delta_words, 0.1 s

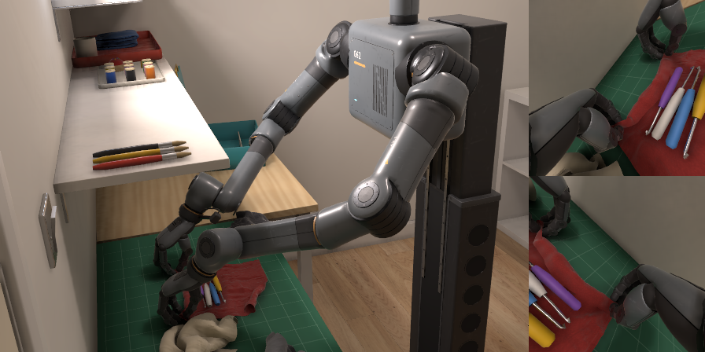R -272 786 1325, 2 100 2, -93 3 -38, 4, tips 18 41 120, 25 60 123, 6 63 123, -14 63 121. L -226 788 1125, 1 100 1, 97 -1 -23, 0, tips 18 -43 119, 25 -58 122, 6 -61 122, -14 -62 121. Base. Camera 1581, -2 38 93, 100 6 0

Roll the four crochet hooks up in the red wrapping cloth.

R left 2 up 1 near 3 tipaway 0 close 4t500506498i500495499m500496499r500498500 L left 1 down 1 tipaway 0t500496499i500504499m500503500r500502500 B500500500
